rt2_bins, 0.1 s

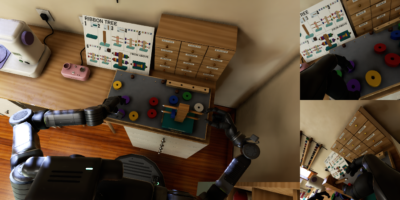R 395 -339 214, 7 100 -2, 99 -8 -7, 28, tips 15 25 125, 24 69 126, 7 68 125, -10 40 66, -21 39 59. L 387 77 112, 0 -26 -97, -100 -3 0, 58, tips 15 -10 124, 24 -83 126, 7 -83 125, -10 -40 66, -21 -39 60. Base. Camera 77 -132 1059, 38 7 -92, 18 -98 0

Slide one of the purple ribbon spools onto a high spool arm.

0 128 128 128 128 128 128 181 128 128 128 128 128 128 128 128 128 128 128 128 128 128 128 128 130 122 135 128 129 101 128 128 128 128 128 128 128 128 128 128 128 128 128 128 128 128 128 128
